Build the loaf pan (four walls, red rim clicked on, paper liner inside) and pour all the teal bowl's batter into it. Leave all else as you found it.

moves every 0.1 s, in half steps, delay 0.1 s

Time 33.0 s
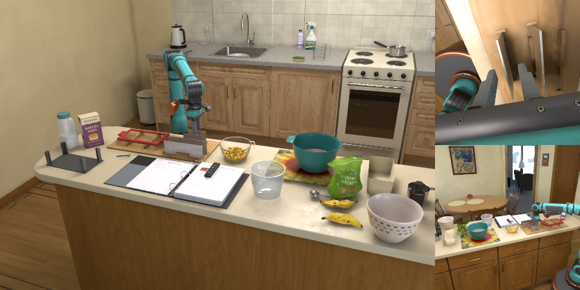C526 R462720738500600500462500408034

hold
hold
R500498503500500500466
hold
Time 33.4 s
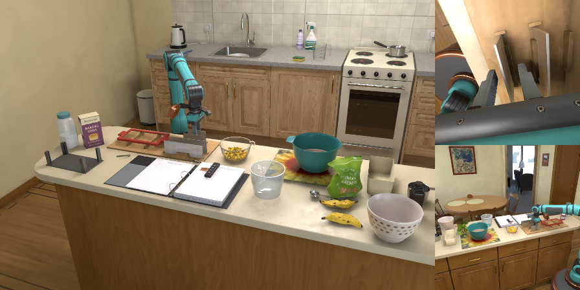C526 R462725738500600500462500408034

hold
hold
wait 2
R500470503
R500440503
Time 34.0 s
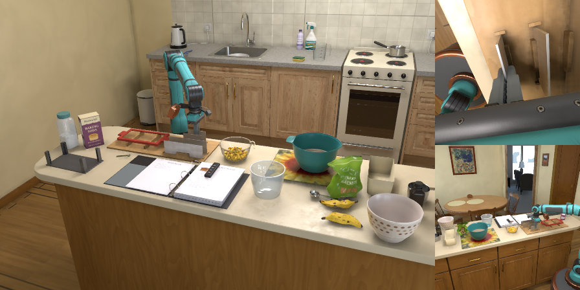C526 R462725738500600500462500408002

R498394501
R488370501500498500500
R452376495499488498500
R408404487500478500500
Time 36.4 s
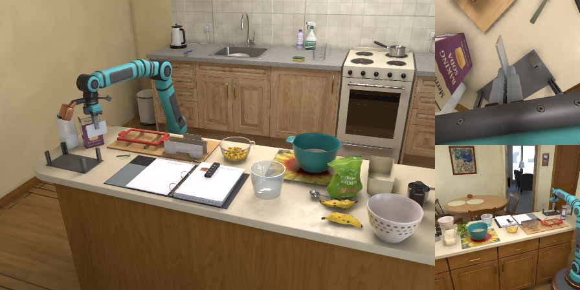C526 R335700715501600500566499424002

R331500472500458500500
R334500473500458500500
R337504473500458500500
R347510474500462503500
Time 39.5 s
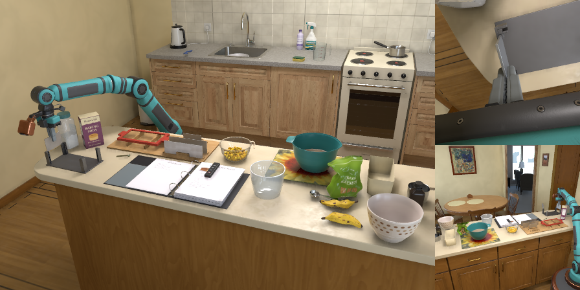C526 R285710706501600500591499459002

hold
R503500500
R503514500
R503532500
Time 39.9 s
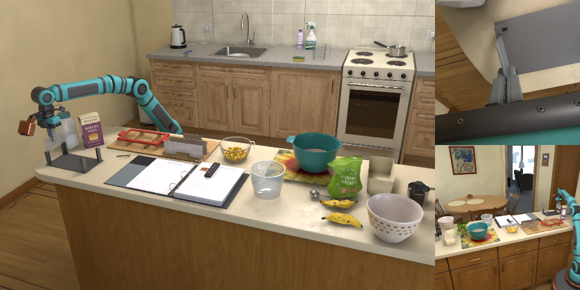C526 R285711706500600500591499459002

R503554500
R503564500
R503560500
R503548500
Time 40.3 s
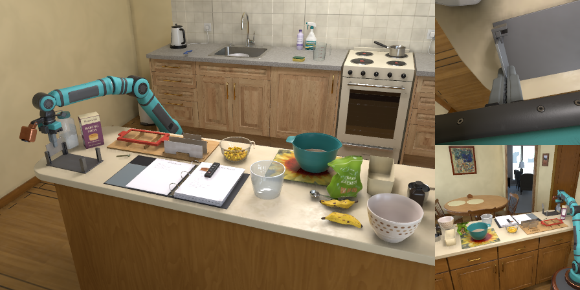C526 R285718705500600500591500459002

R503532500
R503522500498500501532
R503512500
hold
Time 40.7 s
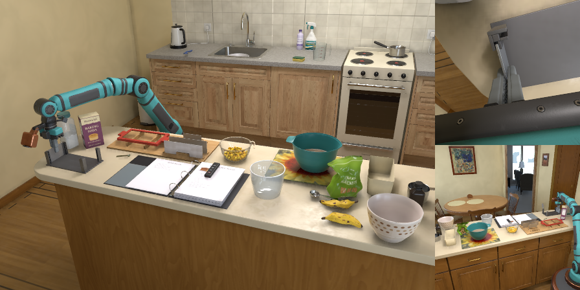C526 R285726705500600500591500459015

hold
hold
hold
R501468502
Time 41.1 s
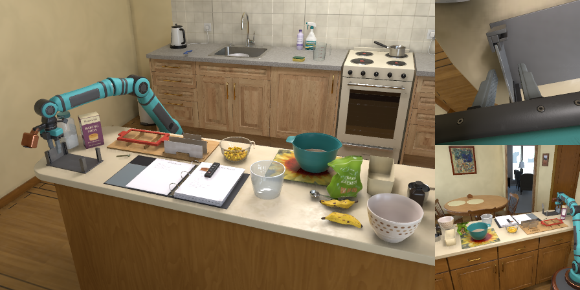C526 R285726705500600499591500459034

R508440501
R539416507500510500500
R580414510500520500500
R626436516500532500500
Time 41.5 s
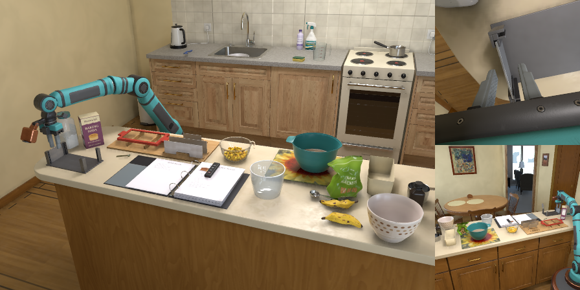C526 R287718706500600499590500457034

R658460519500538500500
R673482520500544500500
R679490521500546500500
R679492521502546499500
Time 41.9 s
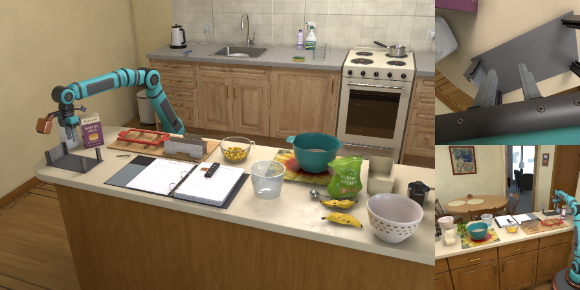C526 R308712708500600499581500442034

R679492521502546499500
R679492521502546499500
R679492521500546500500
R678494524500546500500
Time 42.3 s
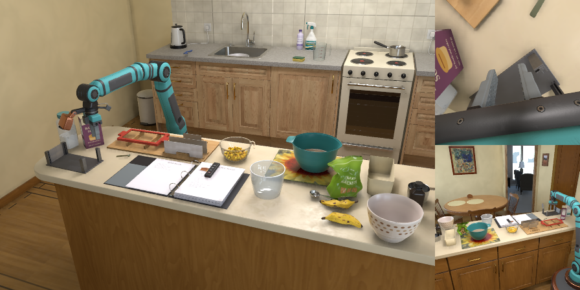C526 R341711712500600500560500420034

R678494524499544498500
R678494524499544498500
R679492521499546498500
R679492521499546498500
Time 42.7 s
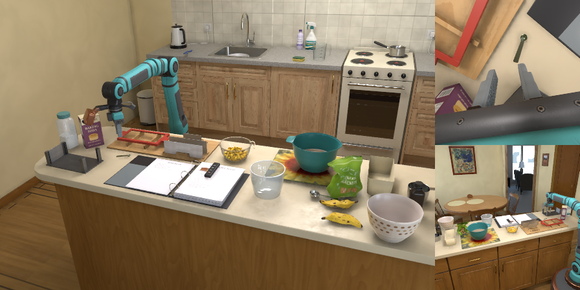C526 R369710715499600500538500408034

R677492522499546498500
R677492522500546497500
R677492522500546497500
R679492521502546499500
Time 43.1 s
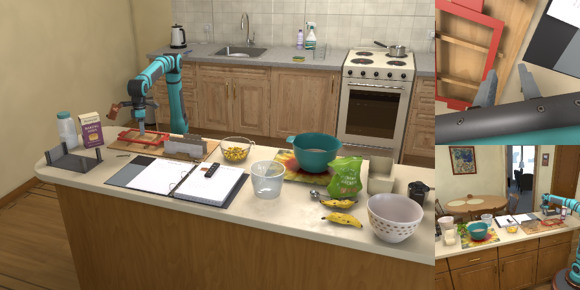C526 R398709719499600500513500401034

R679492521500544500500
R679492521499544498500
R677492522500546497500
R675492523500546497500
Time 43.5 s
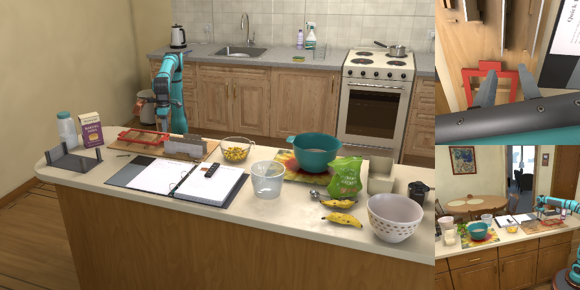C526 R423708721499600500490500400034

R666494520500544497500
R635506518500534497500
R596516511500524497500
R552518508
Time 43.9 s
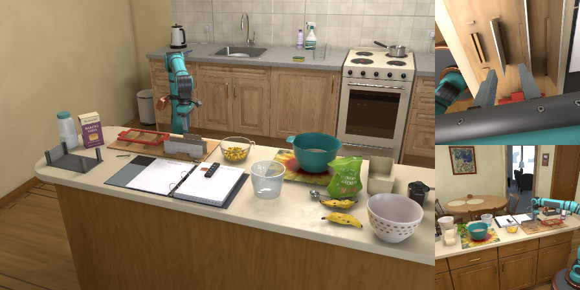C526 R453708725499600500464499407034

hold
hold
hold
hold
hold
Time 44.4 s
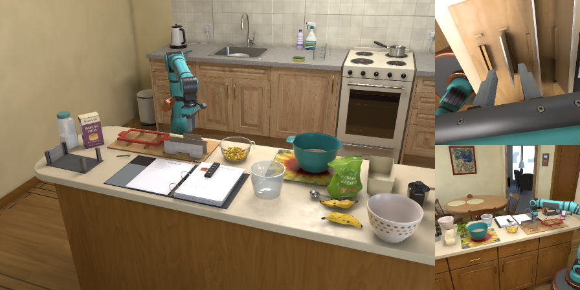C526 R457711725500600500461500408034

hold
R497498502
R495498503
hold
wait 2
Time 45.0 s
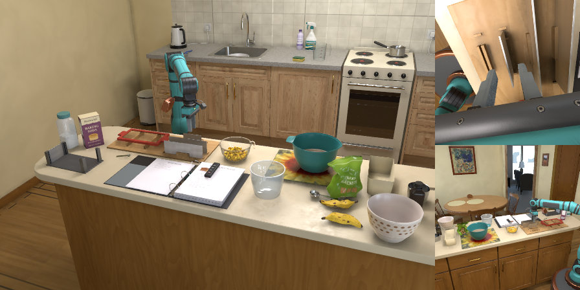C526 R457711725500600500461500408034

hold
R498514501
R500530500
R500552500500498500500
R498562501
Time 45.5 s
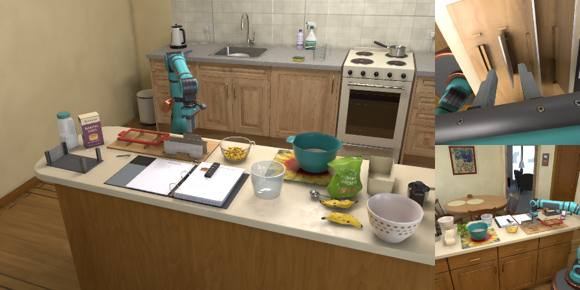C526 R457713725500600500461500408034

R498560501
R497550502
R500530503
hold
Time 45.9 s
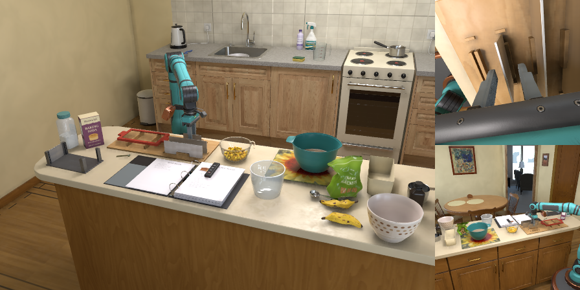C526 R456723725500600500462500408034

hold
R500498503498500501466
hold
hold
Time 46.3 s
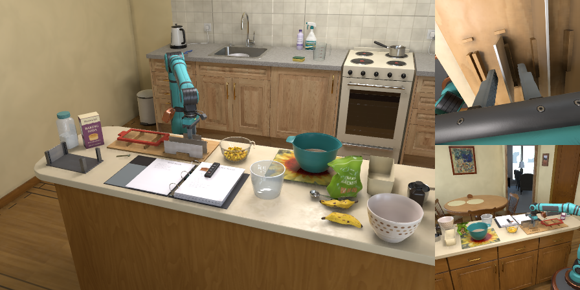C526 R457725725500600500462500408024

hold
hold
hold
R500470503
R500438503
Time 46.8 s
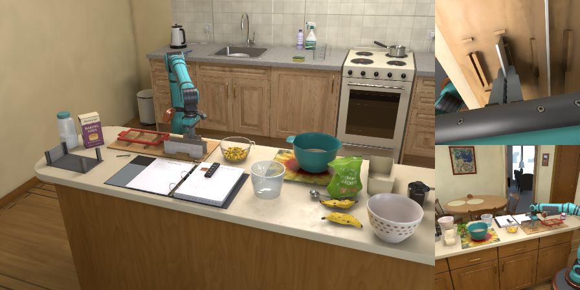C526 R457725725500600500462500408002

R497392502
R489366498500496500500
R451376486500482500500
R408406470502466499500
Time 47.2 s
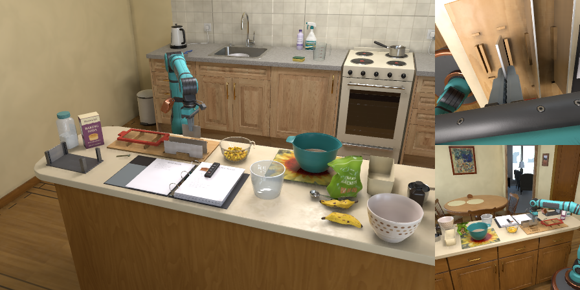C526 R456708725499600500463500407002

R367448457502452499500
R344476449500444500500
R335492447498440501500
R333498447498440501500
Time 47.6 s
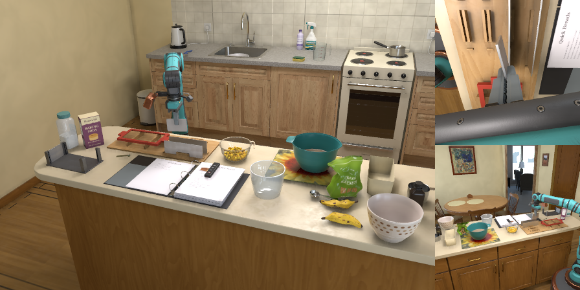C526 R436700718501600501488501401002

R333500447498440501500
R333500444498440501500
R333500444498440501500
R332500445498438501500
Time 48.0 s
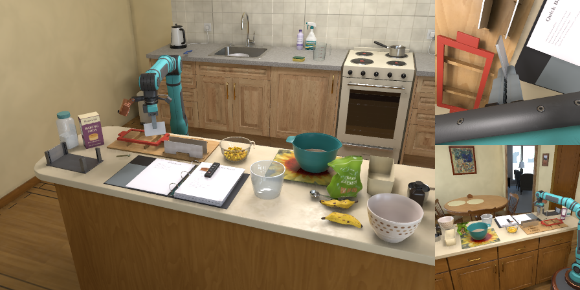C526 R412700710501600500518500402002

R332500445498438501500
R332500445500438503500
R332500445500440503500
R333500444500440503500
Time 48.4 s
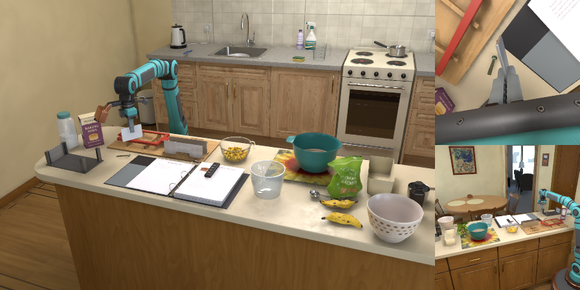C526 R382700699501600500554500416002

R333500444498440501500
R333502444498440501500
R337504446498440501500
R348510451498444501500
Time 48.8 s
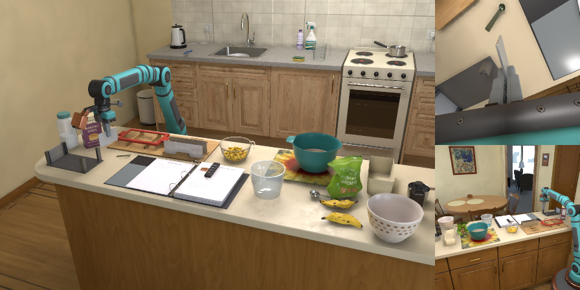C526 R355700689500600500579500439002

R384526464498458501500
R426540479500474500500
R467536491500488500500
hold
